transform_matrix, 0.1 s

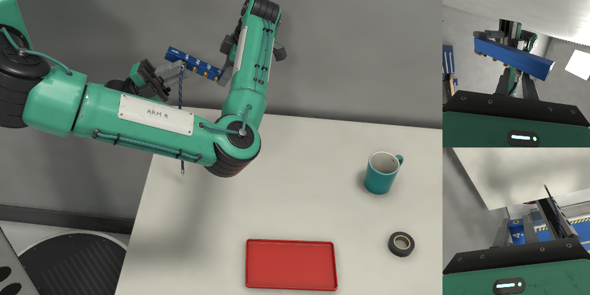R 574 -177 269, -35 23 -91, -69 -72 8, 25. L 482 -125 310, 64 -58 51, -32 40 86, 23. Camera -45 -996 1214, 38 52 -77, 79 -61 -1
right matrix: 0.632 -0.694 -0.346 0.574 -0.659 -0.715 0.233 -0.177 -0.409 0.081 -0.909 0.269; gripper: 0.025
left matrix: 0.696 -0.319 0.643 0.482 0.714 0.399 -0.575 -0.125 -0.073 0.860 0.505 0.310; gripper: 0.023

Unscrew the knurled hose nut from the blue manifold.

right matrix: 0.629 -0.693 -0.351 0.575 -0.657 -0.716 0.236 -0.178 -0.415 0.082 -0.906 0.270; gripper: 0.000
left matrix: 0.697 -0.094 0.711 0.482 0.714 0.190 -0.674 -0.124 -0.071 0.977 0.199 0.310
